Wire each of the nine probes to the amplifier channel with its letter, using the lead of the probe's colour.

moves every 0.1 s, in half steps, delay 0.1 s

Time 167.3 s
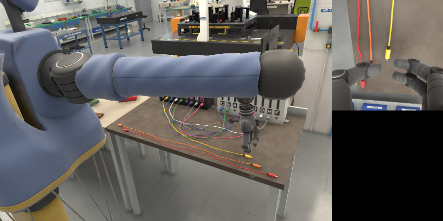C528 R581682475512599491554501584021t500478658i515521660m485521660e556555385

hold
hold
hold
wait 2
R496498503
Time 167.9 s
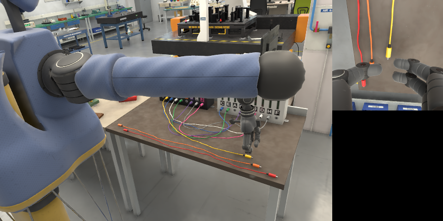C528 R581682475513599491554501584021t500478658i515521660m485521660e556555385

hold
R498496500
hold
hold
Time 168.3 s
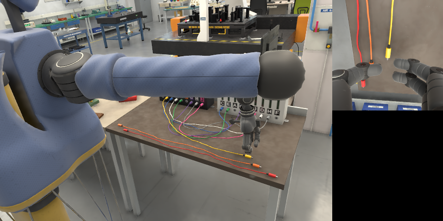C528 R581682475513599491554501584021t500478658i515521660m485521660e556555385

R489514506t500503500i500499500m500499500e504496510
R480532511t500505499i500497499m500498499
R476546516t500503500i500499500m500499500
R476554516t500504499i500497499m500498499
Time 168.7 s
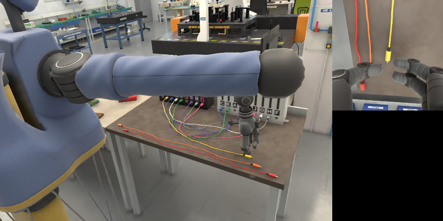C528 R579686477513599490554501584017t500481658i515519660m485520659e557555390

R485546510502500500500t500498501i500500501m500499501
R492528501
R495512497
hold
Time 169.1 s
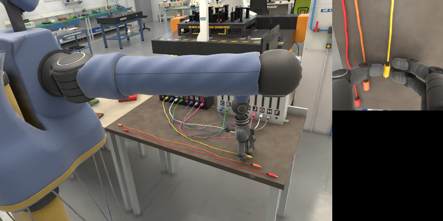C528 R576695478513599491554501584016t500480659i515519660m485519660e558557392

R496498501
Rt500504500i500496500m500496500
Rt500505500i500495500m500495500
Rt500505500i500495500m500495500
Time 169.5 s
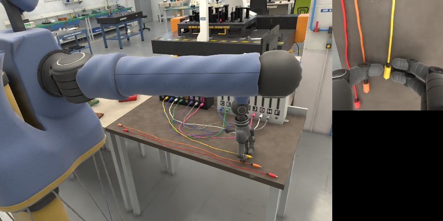C528 R576696478513599491554501584014t500481659i515517660m485518660e558558392

Rt500504500i500495501m500495500
Rt500503500i500496501m500495500
Rt500499499i500500501m500499499
Rt500503498i500497499m500496498
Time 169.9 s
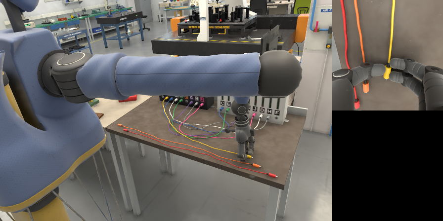C528 R576695478513599491554501584006t500485659i515513660m485514661e558558392

hold
Rt500504498
Rt500504498m500496498
Rt500505498i500497498
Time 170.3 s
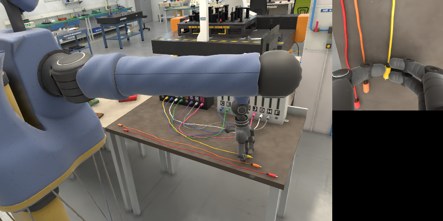C528 R576696478513599491554501584006t500485659i515512660m485513660e558558392

R498494500i500496498m500495498
R498484500500498500500
R498468500500494500500t500506497
R496444503500484500500
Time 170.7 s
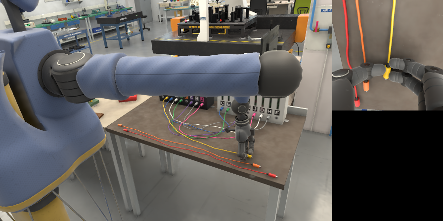C528 R576693478513599491553501585005t500485659i515512660m485513661e558557391

R497426507500474500500t500507496i500495498m500494497
R501426518500466502500
R505438534500464502500t500508495i500494497m500493496
R512460553500462502500
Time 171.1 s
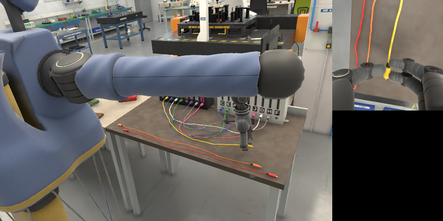C528 R577679482513599495532500595005t500485659i515512660m485513661e557554387

R514480567500462502500t500509495i500494497m500492496
R517490572500460502500e517488560
R518494574500460500500t500510494i500493496m500491495e516482566
R516494574500462500500e515484569
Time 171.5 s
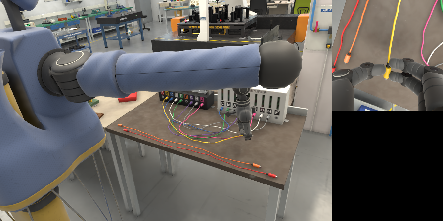C528 R581677498512599499503501600005t500485659i515511660m485513661e560551400

R515494572500462502500
R518492574500462502500t500511494i500492496m500490495
R518496576500460502500
R518496576500460500500t500512492i500491495m500489494
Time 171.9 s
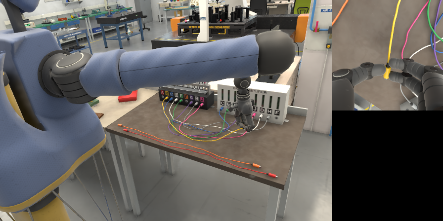C528 R585676513510599501475501597004t500485659i515511660m485513661e562549414

R518494576500460500500
R518494576500462500500t500513492i500490495m500488494e505492572
R516494576500462502500e504492574
R518494574500462502500t500514491i500490494m500487493e502496575
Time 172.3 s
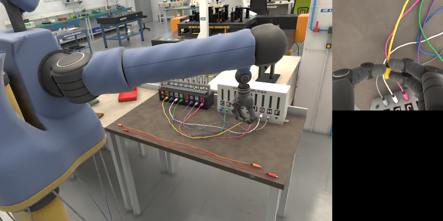C528 R589676530508600504448501586004t500485659i515510659m485513661e563547429

R518496574500460500500e499494581
R520496574500462500500t500515490i500490494m500486492
R520498576500462500500
R521514568500464500500
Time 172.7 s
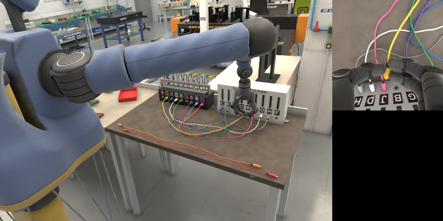C528 R594676546505600505426501567004t500485659i515510659m485513661e562546446

R521530559500466500500t500517490i500489494m500485492
R521540545500474498500
R517540530500482498500t500517488i500488493m500484491
R508524515500490498500
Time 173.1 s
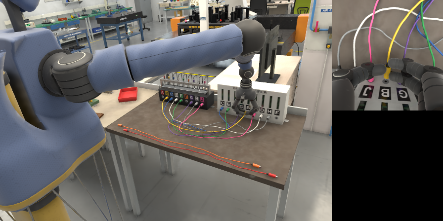C528 R598685557504600505414501551004t500486660i515510660m485513661e560550460

Rt500518487i500486492m500482490
hold
R495496497502500500500
Rt500520486i500485491
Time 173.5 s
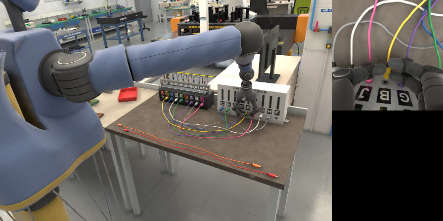C528 R599686557504600505413501550003t500486660i515510660m485513661e560551461

R498498500
R501500506500504500500m500481489
R503504508500508502500t500521485i500484490m500480488
R504504510500508502500
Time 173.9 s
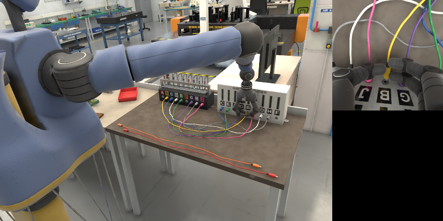C528 R599687558503600505415500552003t500486660i515510660m485513661e560552462

R504500510
R506500511502502498500t500522484i500483490m500479488
R505500509
R505502509504502497500t500523483i500483489m500479487e498508510
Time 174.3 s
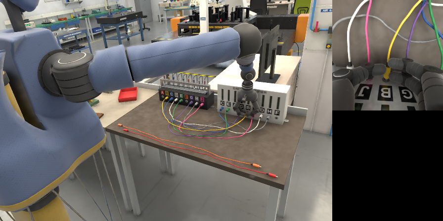C528 R601687560503600506416500554003t500486660i515510660m485513661e560553463

R508504513505500495500e499504506
R511504519505500495500t500524482i500482488m500478486
R511504520
R509504517t500525481i500481488m500477486
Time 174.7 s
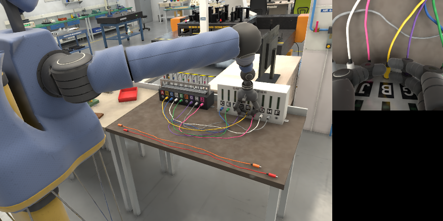C528 R602687561506599508416500555003t500486660i515510660m485513662e560552464

hold
Rt500526480i500480487m500476485
hold
R506504511
R501504506
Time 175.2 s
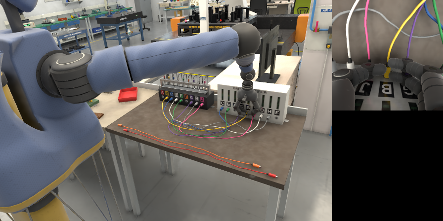C528 R602687561506599509416500555003t500486660i515510660m485513662e560553464

R498504500i500480487
R496502499t500519486i500486491m500482489
Rt500506494i500498497m500494495
R496500501t500497498i500507500m500503498
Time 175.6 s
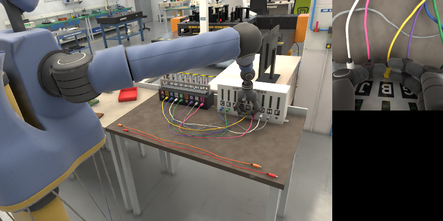C528 R602687562506599509416500555003t500486660i515510660m485513662e560552463

Rt500495499i500508500m500504498
Rt500495499i500508501m500505499
Rt500495500i500504501
R498500498i500501500m500503500
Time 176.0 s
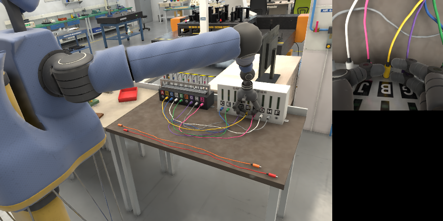C528 R602687562506599509416500554014t500482658i515518660m485517660e560552463

R497496496t500494500i500503500m500506500
R495480493500502500500t500493501m500507501
R490460487500506500500m500504501
R483440466500516500500t500499501m500500501
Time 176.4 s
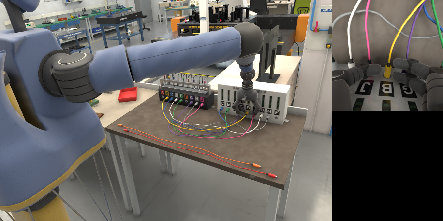C528 R601684560506599509417500556024t500475658i515520660m485523660e560550460

R475434443500526500500t500502500m500498500
R474452427500532500500t500503500e509484426
R480474422500536502500e507494428
R483492420500538502500e506504432
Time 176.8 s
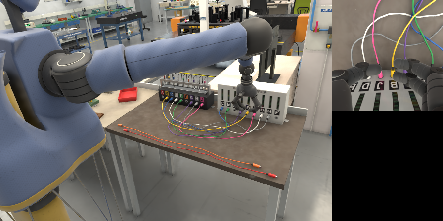C528 R597674546508599508431500573022t500477659i515521660m485521660e562546443

R485498419500538500500
R483500420498538500500
R483500420498538500500
R484500422500538500500
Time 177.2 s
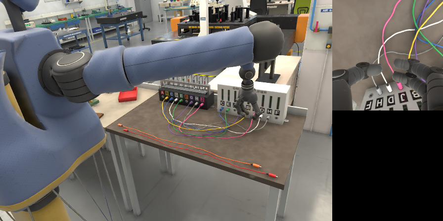C528 R595674530511599505454500589021t500477659i515521660m485521660e563547427

R485500419500538502500
R485500419500536502500e494508438
R485500419498536500500
R484500422498538500500
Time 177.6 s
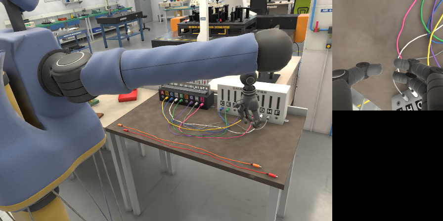C528 R592675512512599503480500598021t500477659i515521660m485521660e562549412

R484500422498538500500
R486500421498536500500
R488500421500536500500
R485500419500538500500
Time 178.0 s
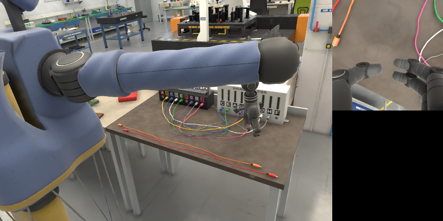C528 R590675495512599499508500600021t500477659i515521660m485521660e559552397

R485500417498538500500e482510438
R485504415498536500500e480510438
R486510409498536500500e477516433
R483518402498536500500
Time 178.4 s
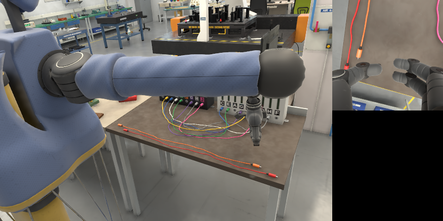C528 R587677477511599496535500594021t500477659i515521660m485521660e555555382

R483522403500532500500
R483522420500524500500
R489516441500518500500
R491506471
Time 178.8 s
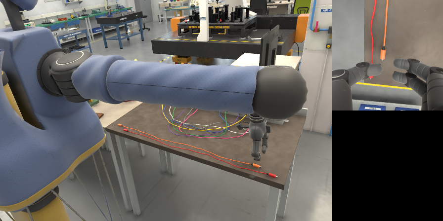C528 R585682460510599494552500585021t500477659i515521660m485521660e549559368

R495500491
R496496501498500500500
hold
hold
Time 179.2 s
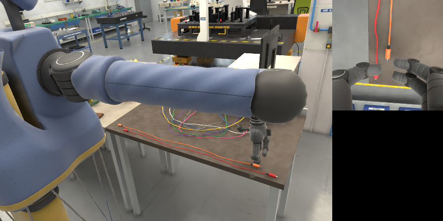C528 R584682458510599493553501585021t500477659i515521660m485521660e549559368

R490514504501500504500t500502500i500498500m500498500
R481532511499500506500t500503499i500497499m500497499
R476548516497500509500t500502500i500498500m500498500
R476554516497498509500t500504498i500496498m500496498
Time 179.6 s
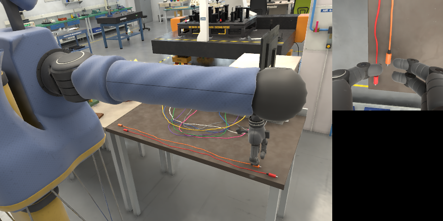C528 R582689460506599492553504585017t500480658i515519660m485519660e551560372

R483546509499498506500t500500501i500501500m500500501
R490530504i500501500m500501500
R496512499
R498500498t500499500m500501500
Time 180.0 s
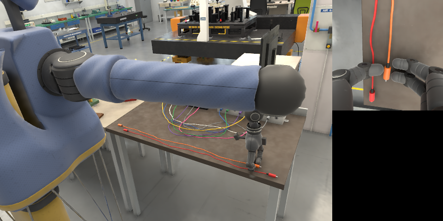C528 R580696461503600491552506585016t500480659i515518659m485519660e553561376

Ri500501502
Rt500505499i500498501m500496500e505496505
Rt500505500i500497501m500495500
Rt500505500i500497501
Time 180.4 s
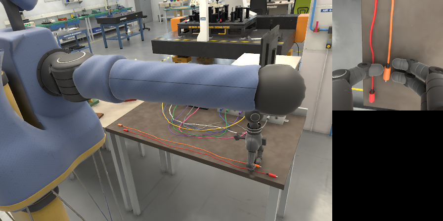C528 R580696462503600492552505585012t500483658i515517659m485517660e553560376

Rt500503500i500496501m500495500
Rt500498500i500496501m500501500
Ri500496501m500501500
Rt500500499i500501501m500499500
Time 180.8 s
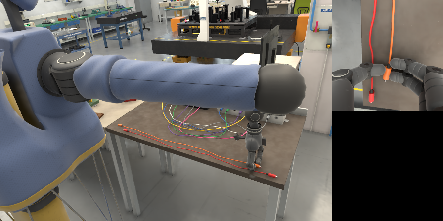C528 R580696462503600492552505585009t500483659i515513659m485515660e553560376

Rt500510495i500495497m500491496
Rt500519489i500489493m500484492
Rt500524484i500483489m500480488
Ri500482490m500480488
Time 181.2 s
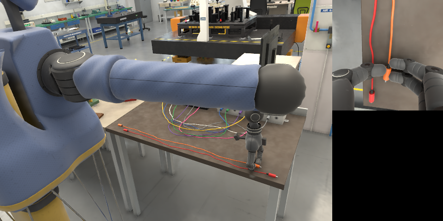C528 R580696461503600492552506585004t500487657i515512658m485513659e553560376

hold
Rt500522484
Rm500480488
hold
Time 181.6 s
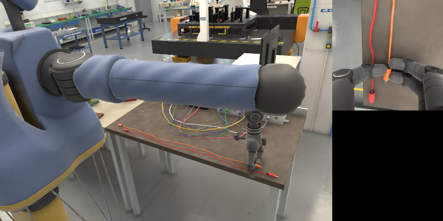C528 R580696461503600491552506585003t500487658i515511658m485513659e553560377

hold
R498484498
R498468500500496500500
R498444502502484498500
R501426508504474497500
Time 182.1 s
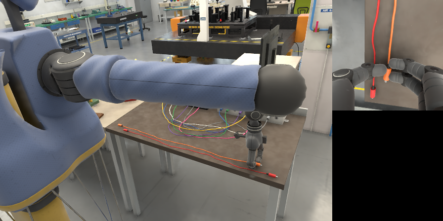C528 R580690461504600492548505588003t500487658i515511658m485513659e552560374

R509424517504466497500
R519438531502462498500
R532462548502462498500
R542482560504462499500e519484544
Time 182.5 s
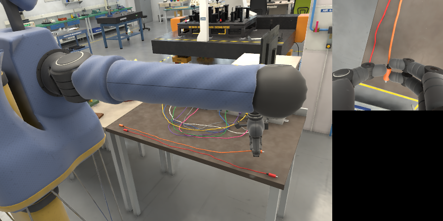C528 R584678468507600496523502597003t500487658i515511658m485513659e551558374

R545492566504462499500e522484553
R547492570506460497500e521484553
R547494568506460497500
R547492568506460499500
